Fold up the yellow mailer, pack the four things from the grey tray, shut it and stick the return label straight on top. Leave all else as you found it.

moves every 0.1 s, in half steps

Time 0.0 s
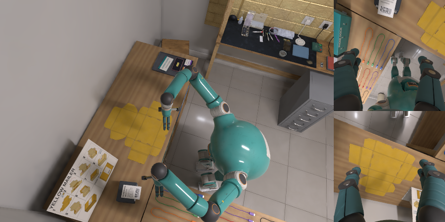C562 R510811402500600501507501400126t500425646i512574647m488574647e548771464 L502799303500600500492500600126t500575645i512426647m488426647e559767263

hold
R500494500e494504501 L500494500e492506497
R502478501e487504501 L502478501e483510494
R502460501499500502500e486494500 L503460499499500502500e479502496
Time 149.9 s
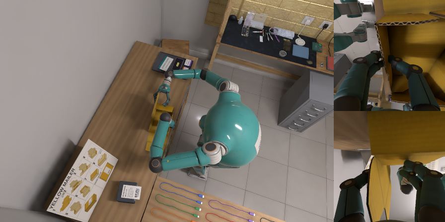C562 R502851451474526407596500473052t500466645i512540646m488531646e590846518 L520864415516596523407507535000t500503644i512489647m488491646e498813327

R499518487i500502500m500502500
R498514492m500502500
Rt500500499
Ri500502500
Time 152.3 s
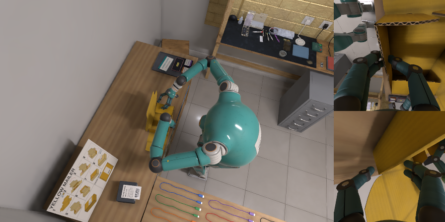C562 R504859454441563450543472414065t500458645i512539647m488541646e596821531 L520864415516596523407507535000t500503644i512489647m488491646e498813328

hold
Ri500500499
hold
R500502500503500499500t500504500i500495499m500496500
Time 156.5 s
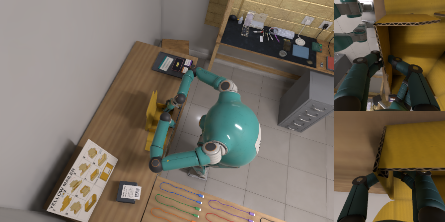C562 R511871454457588519474509404004t500493642i512514643m488514644e564827512 L520864415516596523407507535000t500503644i512489647m488491646e498813328

hold
Rt500523487i500491497m500488496
R499500490t500517491i500496498m500492497
R498502492t500511495i500500499m500497499
R500504493t500508496i500502500m500499500
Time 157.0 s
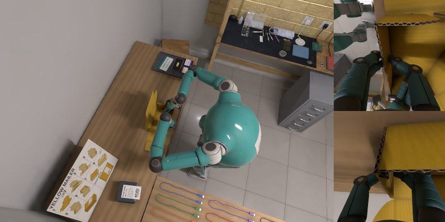C562 R511871454457588519474509404005t500493643i512515643m488514644e564827512 L520864415516596523407507535000t500503644i512489647m488491646e498813328

R499506494t500506498i500503501m500501501
Rt500505499i500504502m500502501
Rt500504499i500505502
Rt500503499m500502500
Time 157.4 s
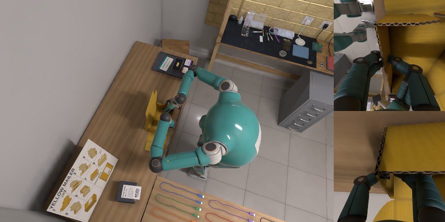C562 R511871454456588519474508404007t500492644i512517644m488516645e564827512 L520864415516596523407507535000t500503644i512489647m488491646e498813328

Ri500505502
Ri500506502
Rt500503499
hold
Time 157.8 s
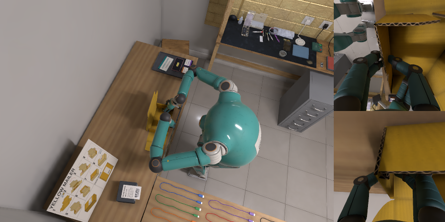C562 R511871454456588519474508404009t500492644i512517644m488518645e564827512 L520864415516596523407507535000t500503644i512489647m488491646e498813328

hold
L499512502
Rt500502499 L499508502
R497504498i500506502 L495506504500502500500
R493504503500502500500t500505499i500504502m500498500 L490504508500506500500
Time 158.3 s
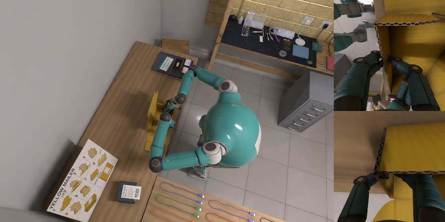C562 R511871454456588519475508404009t500491644i512517644m488518645e564827512 L520864415516596523407508535000t500503644i512489647m488491646e498813328

R490504508500506500500 L483504513502506501500
R490504513498508499500 L479504515502508501500
R490504513498508499500 L478504517502508501500
R490504513500508500500t500505498i500502501m500497499 L477504518502508501500
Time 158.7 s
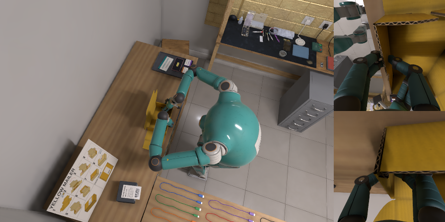C562 R509871456458588521469508405008t500493645i512518644m488517646e564827512 L516864417518596522409507540000t500503644i512489647m488491646e497813330

R491504511500506500500 L479504515502508501500
R493504507500504500500 L483504513502506501500
R495504504 L489506510500504500500
hold
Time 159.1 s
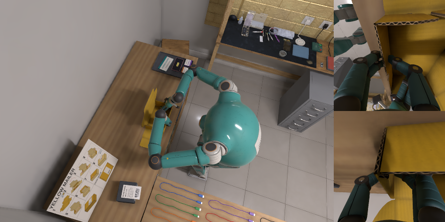C562 R508871458458588523466508406008t500493645i512518644m488517646e564827512 L513864419518596521410507544000t500503644i512489647m488491646e497813332

R498504499498500499500
hold
L499500502500500500500
hold
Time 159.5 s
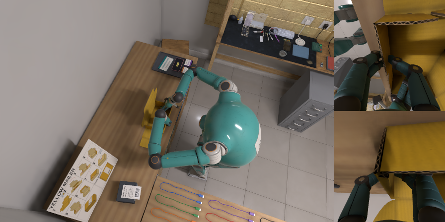C562 R508871459459588523465508407008t500493645i512518644m488517646e565827513 L513864419519596520411508544000t500504644i512489647m488491646e497813333

L499502502t500472481i500527486m500523488
hold
hold
L500500500500500500500
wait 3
R498502499500498504500t500503499i500501501m500499500 Lt500481489i500518492m500516493
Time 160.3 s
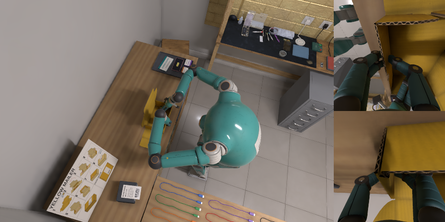C562 R508871459458588523466508406008t500493645i512518644m488517646e564827513 L513864419519596520410508544000t500504644i512489647m488491646e497813333

R497500498501498510500t500501500i500500501 Lt500495498i500505499m500504499
R494494499502496520500t500499500i500501500m500501500 Lt500501500i500499500m500499500
R492486497501494529500t500497500i500503500m500502500 Lt500502500i500498500m500498500
R492480497502494534500i500502500m500503500 Lt500503499i500497499m500497499
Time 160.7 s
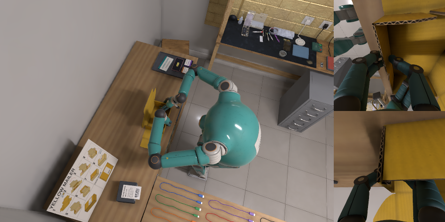C562 R506869458444580522468503405012t500490645i512520645m488519646e567828514 L513864419519596520411508544002t500506645i512486647m488489647e497813332

R493482500502494534500i500499500m500502500 Lt500507499i500496499m500495499
R489488503506496532500i500496500m500499500 Lt500518500i500487499m500487500
R487494506508498529500i500494500m500496500 L497494498t500521501i500485500m500484501
R488500504507500526500t500494500i500496500 L488462485504500500500t500515501i500490500
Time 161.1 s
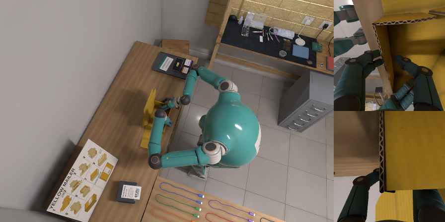C562 R504866459427564523470500405010t500489645i512516645m488518646e571830516 L513863418519596520411508544032t500524645i512474647m488476647e497812332

R491504504506500520500t500492500i500499501m500499500 L480430468506498501500
R494510501504500512500i500501501 L475430437513486501500
R497514501 L473450410523474500500
R500518500 L470470394532466498500t500501500
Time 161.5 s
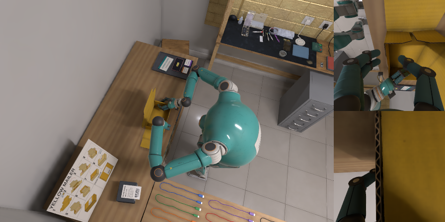C562 R502868459422558525470500405018t500482645i512516646m488517646e572833516 L507849404514592536405502532039t500528645i512472647m488472647e501806314

R500518500 L469484391533464500500e594464335
L464502395532464501500e610450350
R502512501t500499500i500501500 L458518398533464500500e618434375
Ri500501501e498504499 L456530400533466500500
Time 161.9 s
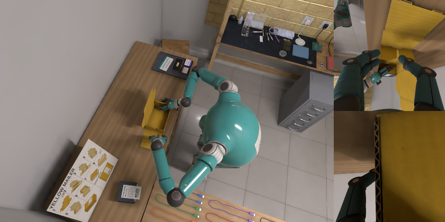C562 R503869459423559524470500405019t500481645i512517646m488517646e572834516 L499851382502580559400498506040t500529645i512472647m488472647e523796282

L455528406532466501500
Ri500501501m500501501 L459530422528470501500
L466534441521476501500
L471532451518480502500
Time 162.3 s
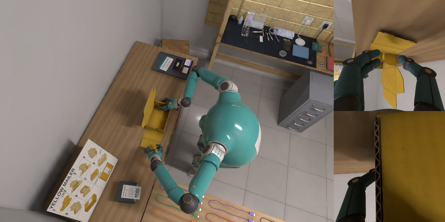C562 R503869459423559524470500405020t500481645i512518647m488518647e572833516 L490857367488568572401498485040t500529645i512472647m488472647e538783273

L478528460516484501500
L484522473509488501500
L490518486504494500500
L493516493504496500500e504520493
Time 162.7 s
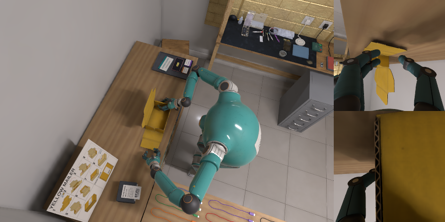C562 R503869459423559524470500405020t500481645i512518647m488519647e572833516 L487861362482563575403499477040t500529645i512472647m488472647e540782273

L494516491504496500500e510530487
L492518486504494500500e515534483
L490518482504494500500e515538483
L489518484504494500500
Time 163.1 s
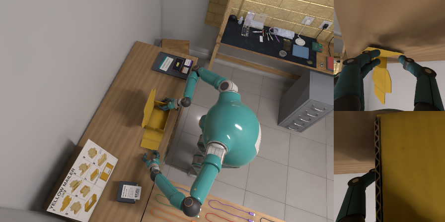C562 R503869459423559524470500405020t500481645i512518647m488519647e572832516 L485864360479561577403499474040t500529645i512472647m488472647e541788270

L490516489504496500500
L493516489503496499500
L494512491503496499500
L496506495
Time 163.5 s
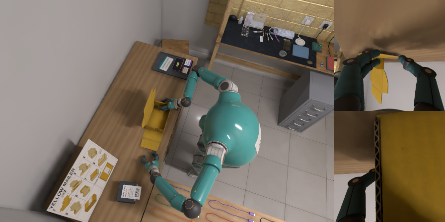C562 R503869459423559524470500405020t500481645i512518647m488519647e572832516 L484867358477559578404500471040t500529645i512472647m488472647e543793269

hold
hold
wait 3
L498500503
hold
